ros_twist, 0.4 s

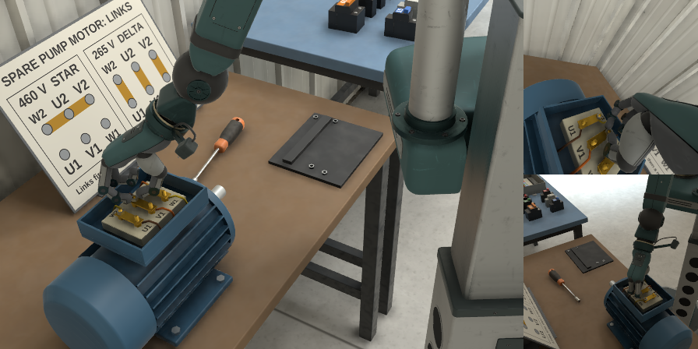R 29 585 205, -8 5 -100, 8 100 4, 0, tips 12 37 106, 24 55 109, 6 44 71. Base. Camera -720 336 868, 77 5 -64, 1 -100 -6

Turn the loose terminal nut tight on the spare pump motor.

twist: {linear: {x: 0.000, y: 0.000, z: 0.000}, angular: {x: 0.00, y: 0.00, z: 0.00}}
gripper: {position: 0.001}
thumb: {thumb_x: 0.007, thumb_y: -0.002, thumb_z: -0.002}
index: {index_x: -0.006, index_y: 0.001, index_z: -0.002}
middle: {middle_x: 0.000, middle_y: 0.000, middle_z: 0.000}
cmd_vel: {linear: {x: 0.000, y: 0.000}, angular: {z: 0.000}}
